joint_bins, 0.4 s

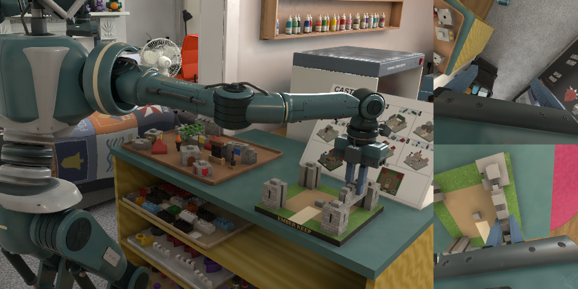R joints 113 102 -106 45 -97 91 -35, 161 -797 895, 1 0 -100, -36 -93 -1, 16. L joints 127 42 -109 88 -64 97 -137, 478 233 1102, 0 0 -100, 0 100 0, 110. Torso joints 348. Base. Camera -820 -830 1322, 88 35 -33, 38 -93 2

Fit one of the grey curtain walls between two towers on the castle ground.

127 127 118 126 135 121 127 20 128 128 128 128 128 128 128 255 128 128 128 128
